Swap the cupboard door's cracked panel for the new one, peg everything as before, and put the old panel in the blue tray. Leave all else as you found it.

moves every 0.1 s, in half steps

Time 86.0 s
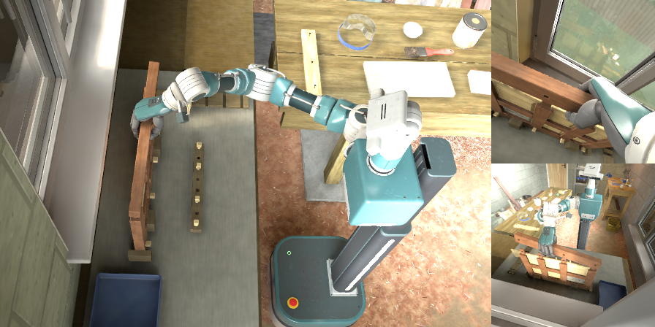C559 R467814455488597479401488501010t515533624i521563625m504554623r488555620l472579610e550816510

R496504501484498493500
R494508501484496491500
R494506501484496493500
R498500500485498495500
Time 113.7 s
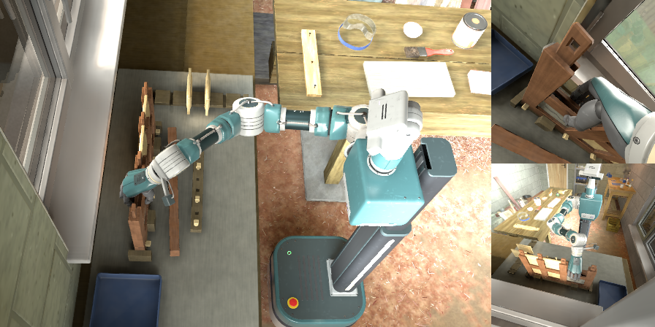C559 R463850421501600501401501486027t515523625i521566627m504564626r487566621l472567609e542823483

R504500497t501512497i500491498m500498499r500492500l500492500
Rt502521495i500487497m500497498r500493500
Rt502528492i499484496m500495497
Rr501496499
Ri499484495r501495498
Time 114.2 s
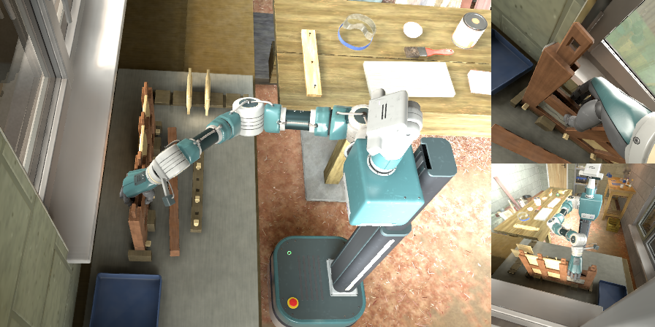C559 R463850421501600501401501485025t515525625i521565626m504564625r487561622l472559609e542823483

hold
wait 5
R504486499
R504468499
R504440499498502502500
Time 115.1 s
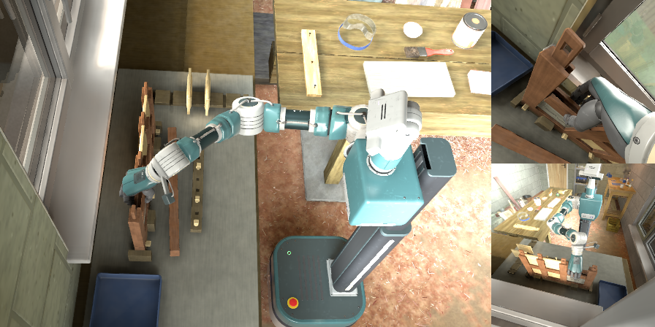C559 R463846421501600500401501485025t515525625i521565626m504564625r487561622l472559609e542822483

R504420499
R504404499
R504392499
R504388501
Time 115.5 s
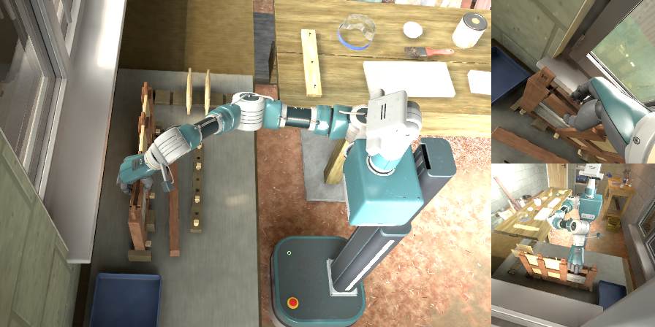C559 R463826421500600500401500486025t516525625i521565626m504564625r487561622l472559609e541812480

R508392501502500500500e500428478
R528404497e502436487
R551424492t500525492
R587470484
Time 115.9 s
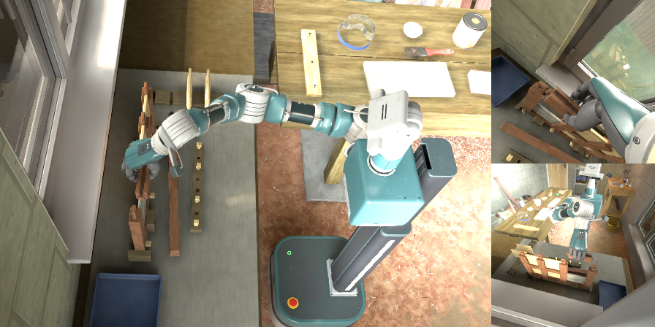C559 R469809420500600500401500486025t516525625i521565626m504563625r487561622l472559609e541800479

R616510476
R618550468
R604576460
R579604455e501564506
